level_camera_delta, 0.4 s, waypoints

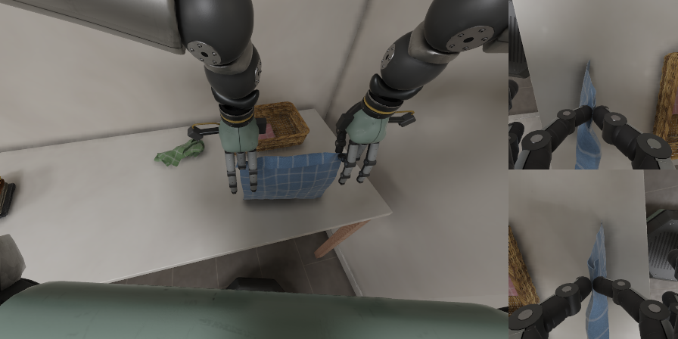R 226 338 319, -2 99 15, 11 16 -98, 0, tips 0 -10 144, 23 77 145, 0 7 145, -23 77 145. L -32 338 295, -1 99 16, -10 -16 98, 0, tips 0 8 146, 23 -78 145, 0 -8 148, -23 -78 145. Base. Camera 614, 0 79 61, 100 0 0

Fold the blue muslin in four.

R474472486502502500500t500508496i500500500m500488494r500501500 L474472491502502501500t500486493i500499500m500522489r500500500 B500500500
